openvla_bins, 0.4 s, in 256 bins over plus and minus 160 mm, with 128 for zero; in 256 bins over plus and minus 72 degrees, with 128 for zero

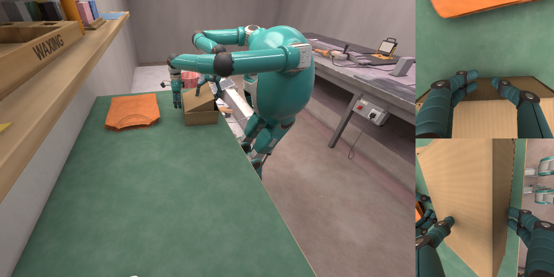R 0 -240 1073, -24 80 56, 95 9 28, 92, tips 0 -62 144, 12 47 147, -12 48 147. L -166 -193 1077, -1 79 61, -5 -61 79, 21, tips 0 19 145, 12 -18 146, -12 -20 147. Base. Camera 585, 1 -79 -62

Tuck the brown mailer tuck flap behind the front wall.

94 87 116 130 135 120 140 128 116 129 128 124 128 128 124 128 121 109 99 128 128 128 57 128 128 128 128 128 128 128 129 128 128 128 128
